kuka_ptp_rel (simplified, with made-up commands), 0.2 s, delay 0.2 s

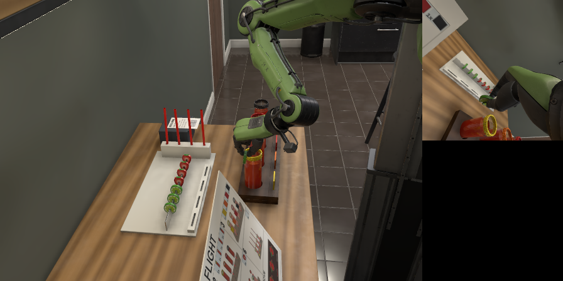R joints -59 57 137 -109 117, 91 -438 1053, -34 -20 -92, 16 -98 15, 0, tips 15 39 125, 16 56 126, 6 45 66, -10 42 58. Torso joints 933. Base. Camera 887 -161 1644, -76 -36 -55, -39 92 -6

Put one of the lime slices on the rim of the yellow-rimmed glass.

PTP_REL {A1 0.07, A2 -0.06, A3 0.03, A4 -0.07, A5 -0.08}
SET_base({forward -40.4, left -0.6, turn_left 1.93})
